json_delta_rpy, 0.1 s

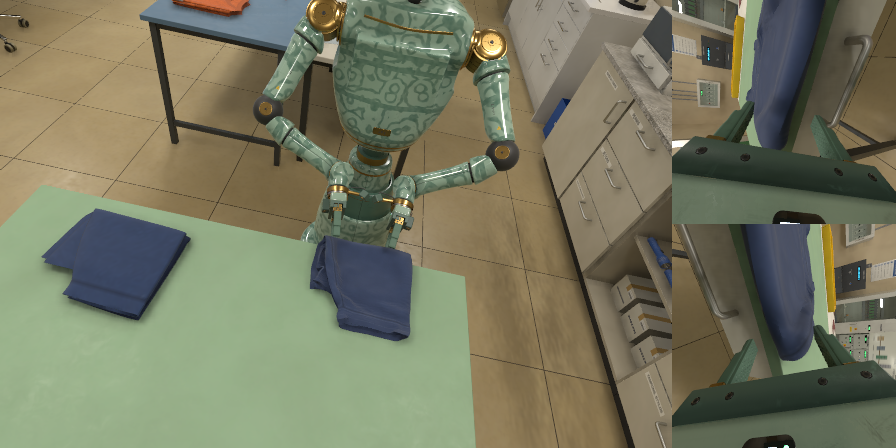R 507 -84 826, 91 13 -40, 40 1 92, 80. L 507 83 823, 91 -13 -40, -40 1 -92, 80. Base. Camera 1310 -101 1756, -68 1 -74, -14 98 14

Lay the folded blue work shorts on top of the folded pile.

{"right": {"position": {"x": 5.3, "y": -0.1, "z": 0.5}}, "left": {"position": {"x": 5.4, "y": -0.1, "z": 0.2}}}
